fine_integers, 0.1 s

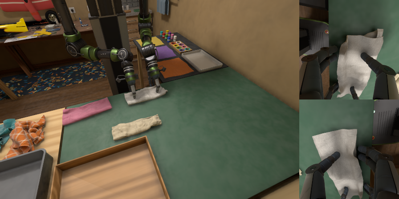R 373 26 22, 10 0 -99, -99 4 -10, 44, tips 0 -31 146, 12 30 147, -12 30 147. L 367 175 23, 8 -1 -100, 99 7 8, 57, tips 0 38 146, 12 -36 146, -12 -37 146. Base. Camera 1029 -66 600, -68 21 -70, 33 94 -4
37275,2570,2242,-21200,22143,-1107,4387,0,-3111,14556,1151,2988,14657,-1152,2983,14662,36716,17481,2339,20956,22495,805,5711,0,3762,14558,1151,-3647,14647,-1151,-3672,14638,0,0,0

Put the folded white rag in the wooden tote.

37326,2596,1606,-21195,22139,-1109,4379,0,-3132,14557,1151,2963,14655,-1151,3007,14662,36767,17507,1599,20944,22497,810,5767,0,3789,14560,1151,-3684,14651,-1152,-3709,14642,-3,-17,0
